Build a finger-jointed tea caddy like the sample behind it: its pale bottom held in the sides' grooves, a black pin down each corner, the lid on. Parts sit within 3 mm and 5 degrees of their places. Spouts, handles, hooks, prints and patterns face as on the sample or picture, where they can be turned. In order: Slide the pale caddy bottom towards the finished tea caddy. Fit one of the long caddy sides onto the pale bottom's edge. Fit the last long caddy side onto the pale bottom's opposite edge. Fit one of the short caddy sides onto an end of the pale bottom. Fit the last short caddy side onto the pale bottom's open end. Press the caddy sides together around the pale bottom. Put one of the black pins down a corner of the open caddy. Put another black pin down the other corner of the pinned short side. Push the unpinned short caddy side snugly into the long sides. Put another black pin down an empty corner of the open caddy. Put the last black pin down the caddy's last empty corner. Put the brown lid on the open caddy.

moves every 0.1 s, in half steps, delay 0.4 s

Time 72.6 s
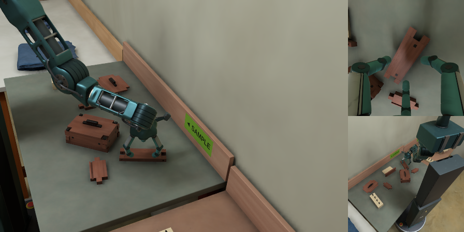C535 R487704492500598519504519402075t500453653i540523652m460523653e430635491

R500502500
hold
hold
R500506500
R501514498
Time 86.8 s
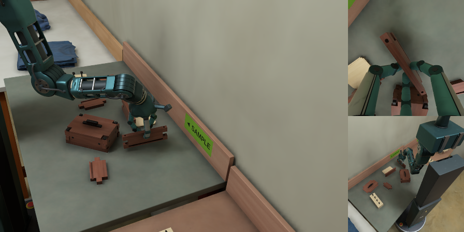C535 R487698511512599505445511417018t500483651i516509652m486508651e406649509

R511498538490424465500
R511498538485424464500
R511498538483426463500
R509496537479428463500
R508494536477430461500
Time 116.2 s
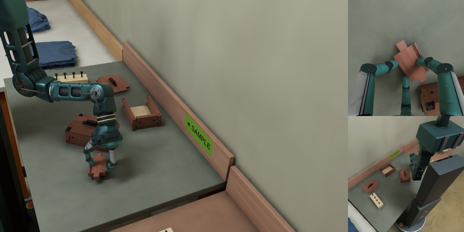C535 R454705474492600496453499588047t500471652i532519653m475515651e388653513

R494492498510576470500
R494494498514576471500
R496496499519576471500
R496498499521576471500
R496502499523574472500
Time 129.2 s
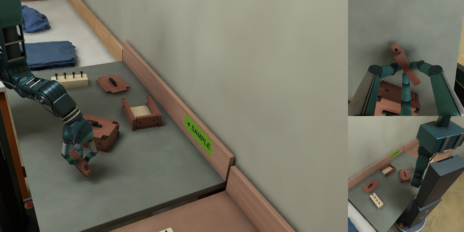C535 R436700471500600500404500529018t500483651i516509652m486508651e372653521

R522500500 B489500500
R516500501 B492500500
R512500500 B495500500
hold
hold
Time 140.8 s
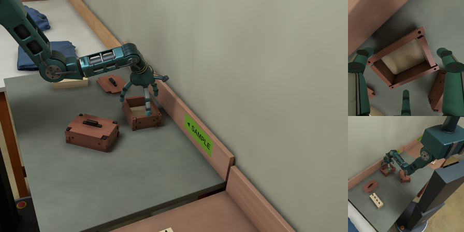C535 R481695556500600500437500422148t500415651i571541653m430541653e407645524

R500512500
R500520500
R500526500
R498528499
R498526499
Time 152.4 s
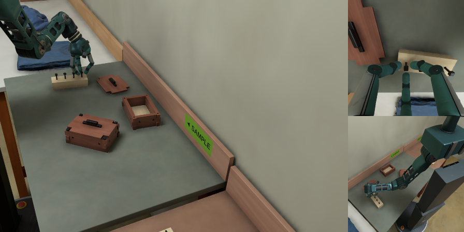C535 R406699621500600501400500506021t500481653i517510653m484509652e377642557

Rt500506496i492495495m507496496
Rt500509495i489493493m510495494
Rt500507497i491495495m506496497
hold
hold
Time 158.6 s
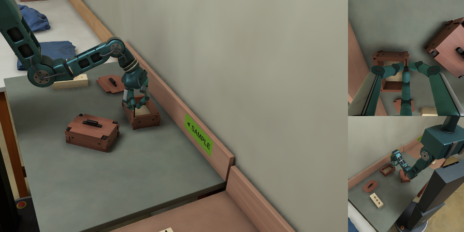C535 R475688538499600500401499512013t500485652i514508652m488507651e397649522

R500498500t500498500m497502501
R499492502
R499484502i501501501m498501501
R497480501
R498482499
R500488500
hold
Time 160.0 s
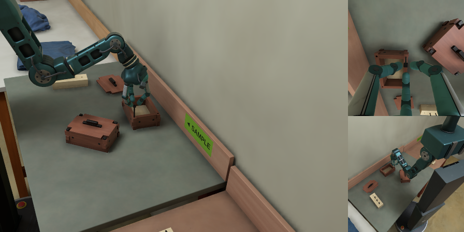C535 R475684538499600500401499512020t500482652i516509653m484509652e398648522

R500500500t500504501i495497500m504497500
Rt500504501i495497500m504497500
Rt500505500i495497500m505497500
Rt500506500i495497500m505497500
Rt500506500i495497500m505497500
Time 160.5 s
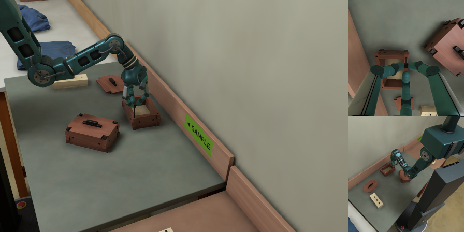C535 R475685538500600500401500512012t500486652i512507653m487507653e397649522

Rt500502499i498499498m502499499
R500506500t500509494i487492491m512493492
R500512500t500519487i476486480m523487481
R498520499t500527481i467481470m531482471
R496530499t500527481i466481469m531482471
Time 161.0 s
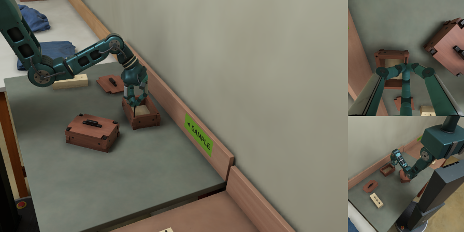C535 R475684538501600500401501512001t500491654i507504654m492504654e397649522

R496538499
R496544499
R497542498
R497534498
R498526499
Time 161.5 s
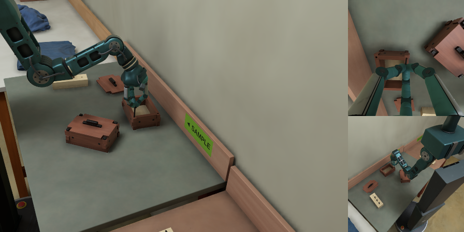C535 R475687538502600500401502512000t500491652i507504653m494503652e396649522

hold
hold
hold
R497522501
R497530501
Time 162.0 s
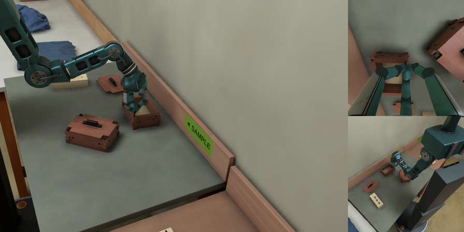C535 R475691538502600500401502512000t500492652i507504653m494503652e395649522

R497538501
R497540501
R497540501
R498534499
R500516500
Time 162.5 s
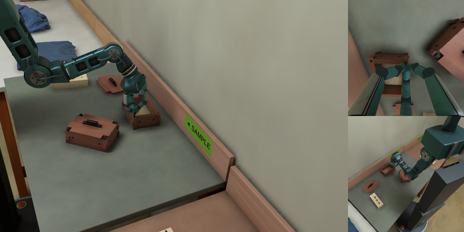C535 R474694538502600500401502512000t500492652i507504653m494503652e394649522

R500498500
R502486501t500519487i475486479m522487481
R502478501t500502496i494497493m504498494
R500480500t500490500i509505499m490506500
Rt500488501i511506500m488507501
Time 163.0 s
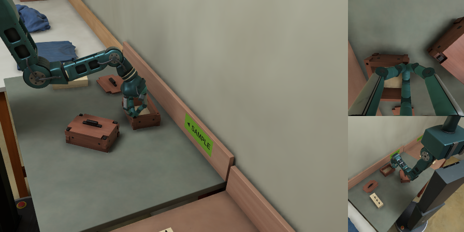C535 R474697538501600500401501512000t500492652i507504653m494503652e394650521

Rt500489502i511506502
Rt500496501i506503502m495503502
hold
hold
R487500513500498500500
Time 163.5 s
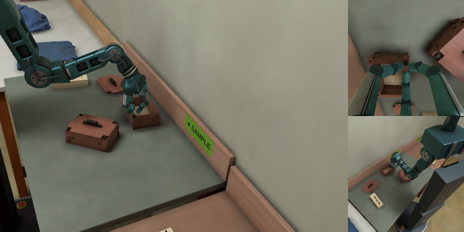C535 R474693538501600500401501512021t500480652i516509652m484509652e395649522

R472498529
R449498553500498500500
R430496571500496500500
R418498583
R415498588499496502500
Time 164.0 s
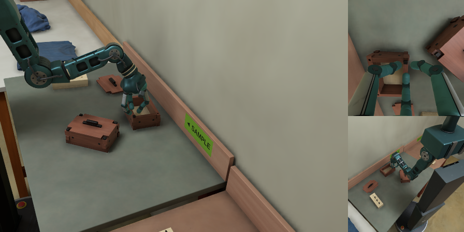C535 R472693541501600500401501511024t500480653i518510653m483510653e393650522

R413500589501494503500
R413500589502494501500
R412500588502496501500
R412498591501496503500
R413496589501494503500
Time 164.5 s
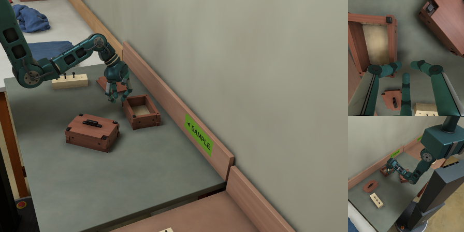C535 R452693562501600500400501508024t500480653i518510653m483510653e383652524

R413496589
R413496589500496500500
R412496591502494501500
R412500591501494503500
R415502588501496503500
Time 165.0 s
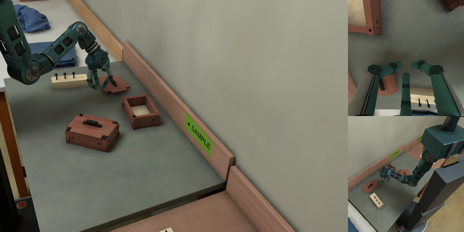C535 R429692585500600500400500503024t500480653i518510653m483510653e379651530

R417504584500496500500
R424506577500496500500
R441506562
R462504540501498503500
R482502517
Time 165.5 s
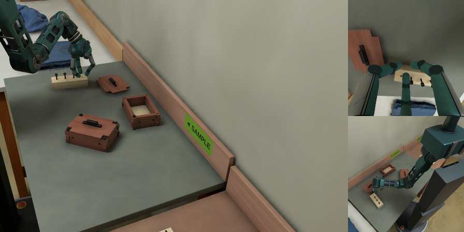C535 R406692608501600500400501499024t500480653i518510653m483510653e376647545

R495502504
hold
hold
hold
R501506498501498498500
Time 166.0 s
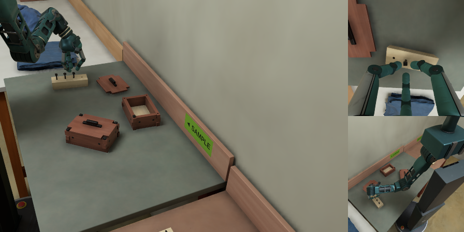C535 R397693618500600499400500497024t500480653i518510653m483510653e374644553

R501514498501496498500
R501520498
R501520498500498500500
R501518498
R501514498
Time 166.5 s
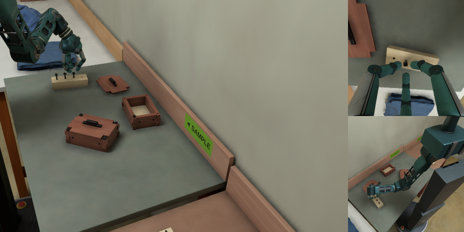C535 R397695618500600500400500496024t500480653i518510653m483510653e373645552

hold
R500502500
hold
Rt500506500i495497500m505497500
hold
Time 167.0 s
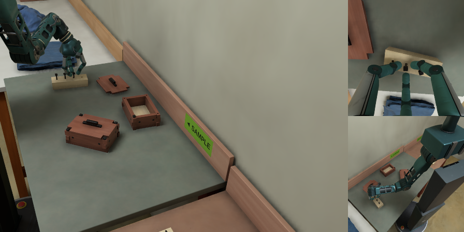C535 R397699617500600500400500495024t500480653i518510653m483510653e374645551

Rt500506500i495497500m505497500
Rt500501499i498499499m502499499
Rt500505498i494496497m507496497
Rt500509496i489494494m511494494
Rt500511495i486492492m514492492
hold
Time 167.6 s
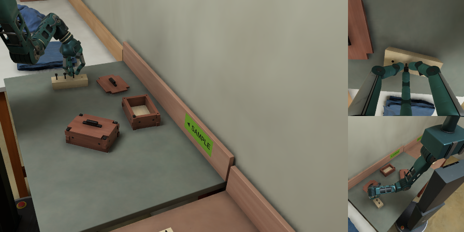C535 R397699618500600500400500495013t500486653i513508653m487507653e374645551

Rt500508496i488493493m510494494
Rt500506497i490494495m508496496
hold
hold
R500494500
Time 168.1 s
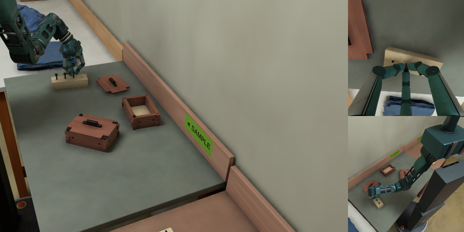C535 R397699618500600500400500495009t500488652i512507652m489506652e374645551

R500486500
R500476500
R501468498
R506464494
R518464488
R543466471500502500500
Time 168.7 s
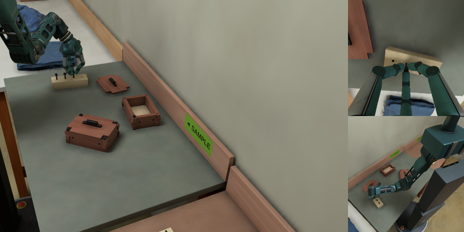C535 R397697618500600500400500495009t500488652i512507652m489506652e374645551

R567470453500504500500
R588476438500506500500
R600480431500506500500
R603482429500506500500
R603484429500506500500t500507497i489493494m510495495
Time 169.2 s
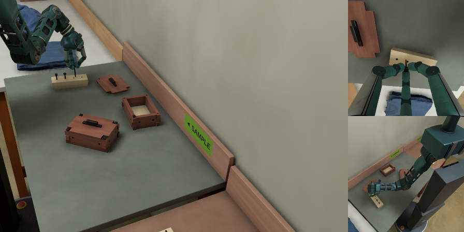C535 R403688613500600500400500496009t500488652i512507652m489506652e376646548

R603488429498506499500t500506497i490494494m509496495
R605490427498506499500m509496495
R605492427499506497500t500507497m509496495
R605494427501506498500t500508496i488493493m511495494
R603496429500506500500t500509496m511495494
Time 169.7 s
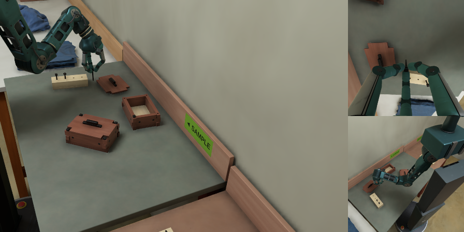C535 R429683595500600501400500502009t500488652i512507652m489506652e384648540

R603498429498506499500m511495494
R606498428499506497500t500510495i486492492m512494493
R606500428499506497500t500509495m513494493
R603502429501506498500m513494493
R603504429500506500500m512494493
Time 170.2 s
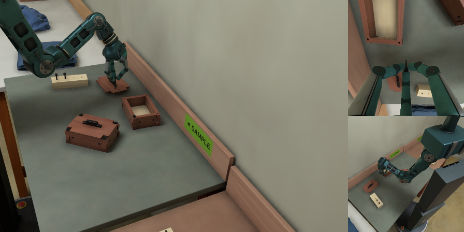C535 R456681576499600501400499507009t500488652i512507652m489506652e395647535

R601506429498506499500m512494493
R592506436499504497500m512494493
R569504452501504498500m512494493
R547502468m512495493
R521500485t500507496i488493493m510496494
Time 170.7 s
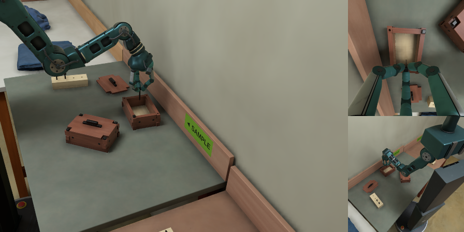C535 R484682557499600500401499512008t500488652i512507652m489506652e411641532

R506500494t500506497i490494495m508497496
Rm508497496
R499500502m508497496
Rm509497496
Rm509497496
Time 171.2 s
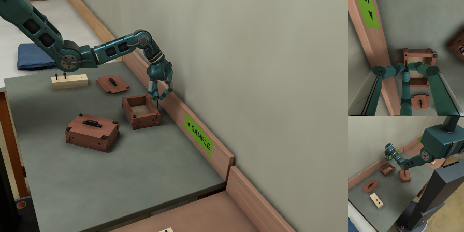C535 R498683547500600501401500515009t500488651i512507652m489506652e418637530

Rm509497496
Rm509497496
R500500500498500499500m509497496
R501504498494496498500m509497496
R501506498489490498500m509497495
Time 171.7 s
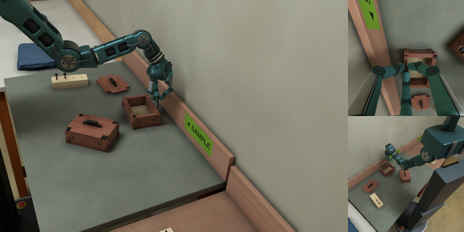C535 R498683548500600501401500515009t500488652i512507652m489506652e418637530

R501510498489488498500m509497495
R502512497489488498500m509497496
R501512496i490494494m509497496
R499512497m509497496
R500514500498500499500m509497496
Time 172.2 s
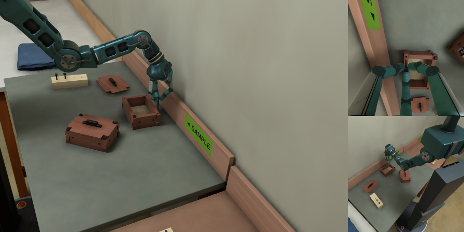C535 R498684547501600496401502510009t500488652i512507652m489506652e418637531

R500514500m509497496
R499510502m509497496
R497510501t501507497i489493494m510497495
Rt501508496i487493493m512496494
Rt501509495i486492492m513495493
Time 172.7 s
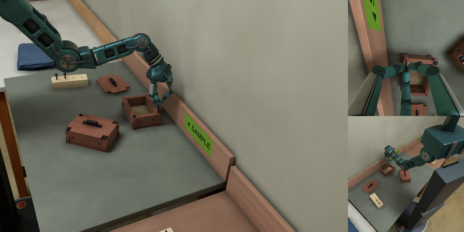C535 R498687547503600491400503506009t500488652i512507652m489506652e417637531

Rm513496494
Rm513496494
Rt501509496m512496494
R500506500m512496494
R500502500t501509496m512496494
R500496500t501509496m512496494
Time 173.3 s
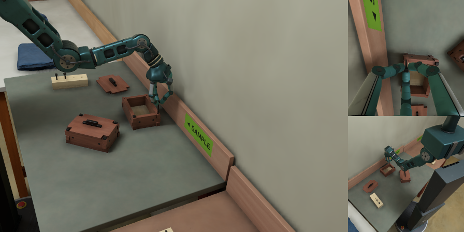C535 R498687547503600491400504506008t500488651i512507652m490506651e417638531

R500492500t501509496m513496494
R499492502t501509496m513496494
Rt501509495m513496493
R498502503t501509495m513496493
R499506502t501509495m513496493
R499510502t501509496m513496494
R500510500t501509496m513496494
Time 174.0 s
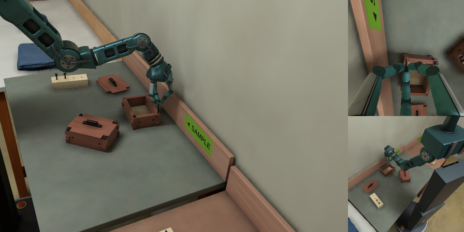C535 R498686547503600491400503506008t500488652i512507652m489506652e417638531

R500508500t501509496m513496494
R500506500t501509495m513496493
Rt501509495m513496493
Rt501509495m513496493
R501504498t501509496m512496494
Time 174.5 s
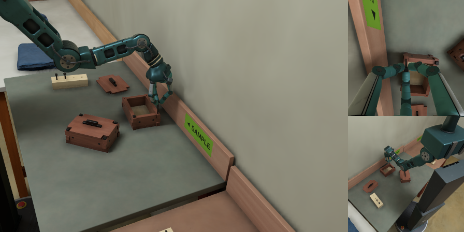C535 R498688547503600491400503506008t500488652i512507652m490506652e417638531

Rt501509496m512496494
Rt501507497i490494495m509497496
Rt500502499i496498499m503499499
R500502500t500499500i501500500m499500500
hold
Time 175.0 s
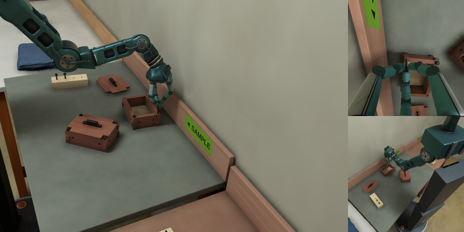C535 R498688547503600491400503506008t500488651i512507652m490506652e417638531

R500502500t500498499i501501499m499501499
Rt500498500i502501500m498501500
Rt500497500i502501500m498501500
Rt500499500m498501500
Rt500498500m498501500
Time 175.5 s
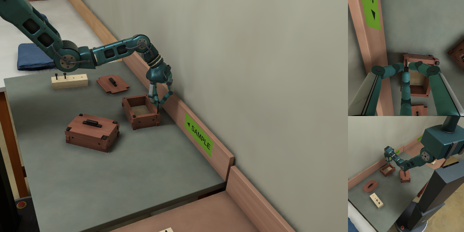C535 R498688547503600491400503506012t500486652i514508652m488507652e417638531

Rm498501500
R500498500t500498501m498501501
R501492498
R499484497
R501480496i501500500
R499484497
R501490498
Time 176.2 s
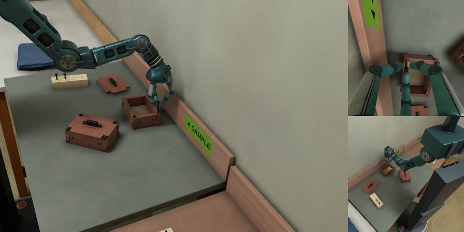C535 R498687547503600491400503506019t500482652i515509652m484509652e417638531

hold
hold
hold
hold
R499498502511500502500
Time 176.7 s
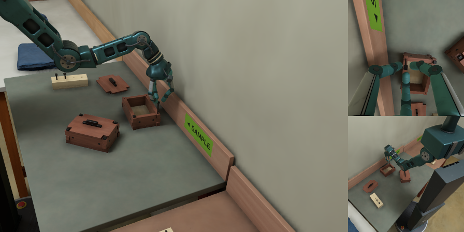C535 R498684547503600491400503506020t500482652i516509652m484509653e417637531

R499496504518500505500t500503500i498499500m503498500
R499498502514500504500t500505500i496498500m505497500
R500498500t500505500
R500500500502500501500t500505500i496498500m505497500
Rt500505500i496498500m505497500
Rt500505500i496498500m505497500
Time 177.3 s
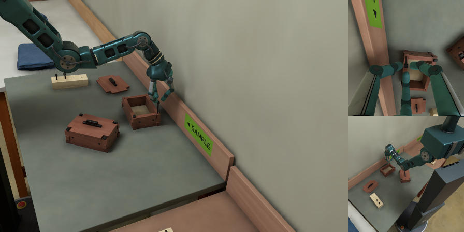C535 R498684547500600500400500506015t500484652i515508652m486508653e418637529

Rt500505500i496498500m505497499
Rt500505500i496498500m504498499
Ri496498500
R500506500i495497500
R498512499t500505497i495497497m506496497
